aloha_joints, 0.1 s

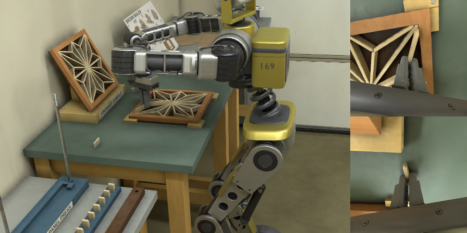R joints 78 36 -84 86 -100 89 34, 499 -173 17, 0 0 -100, 27 -96 0, 5. L joints 96 18 -104 102 -88 78 -29, 394 22 38, 1 1 -100, 93 -38 0, 5. Torso joints 373. Base. Camera -248 1648 815, 28 -86 -43, -96 -28 -6
[1.671, 0.314, -1.814, 1.777, -1.529, 1.355, -0.510, 0.04, 1.363, 0.623, -1.464, 1.497, -1.737, 1.545, 0.594, 0.04, 0.373, 0.000, 0.000, 0.000]

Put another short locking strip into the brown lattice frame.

[1.662, 0.314, -1.812, 1.766, -1.524, 1.351, -0.540, 0.00, 1.362, 0.623, -1.463, 1.497, -1.737, 1.545, 0.594, 0.00, 0.373, 0.000, 0.000, 0.000]
